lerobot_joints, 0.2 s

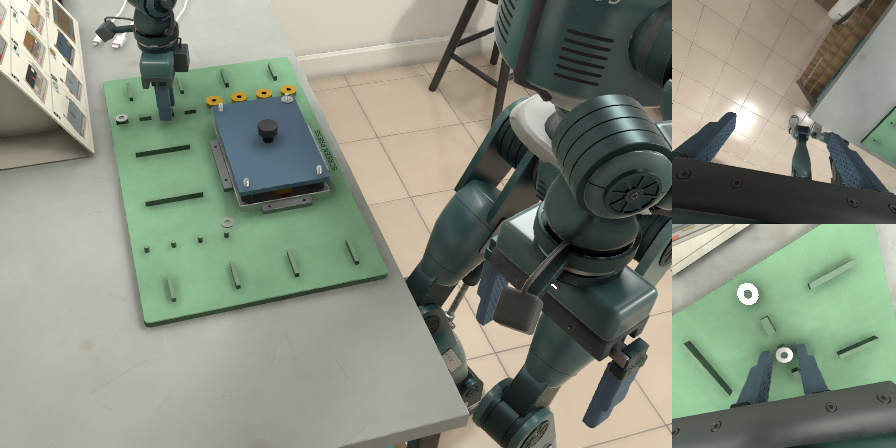R joints 85 75 -106 84 -89 69 -137, 429 -497 30, 0 0 -100, -55 -84 0, 30. L joints 123 53 -108 83 -72 101 -152, 489 343 319, 0 0 -100, 0 -100 0, 110. Torso joints 383. Base. Camera 864 553 842, -44 -57 -70, -81 58 3
{"right_j1.pos": 85.1, "right_j2.pos": 74.7, "right_j3.pos": -105.9, "right_j4.pos": 84.2, "right_j5.pos": -89.4, "right_j6.pos": 69.4, "right_j7.pos": -137.3, "right_grip.pos": 27, "left_j1.pos": 123.2, "left_j2.pos": 53.2, "left_j3.pos": -108.2, "left_j4.pos": 83.0, "left_j5.pos": -71.8, "left_j6.pos": 101.2, "left_j7.pos": -151.6, "left_grip.pos": 100, "t1.pos": 383.1, "forward.pos": 0.0, "left.pos": 0.0, "turn_left.pos": 0.0}

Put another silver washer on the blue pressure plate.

{"right_j1.pos": 85.1, "right_j2.pos": 74.7, "right_j3.pos": -105.9, "right_j4.pos": 84.2, "right_j5.pos": -89.4, "right_j6.pos": 69.4, "right_j7.pos": -137.3, "right_grip.pos": 0, "left_j1.pos": 123.2, "left_j2.pos": 53.2, "left_j3.pos": -108.2, "left_j4.pos": 83.0, "left_j5.pos": -71.8, "left_j6.pos": 101.2, "left_j7.pos": -151.6, "left_grip.pos": 100, "t1.pos": 383.1, "forward.pos": 0.0, "left.pos": 0.0, "turn_left.pos": 0.0}
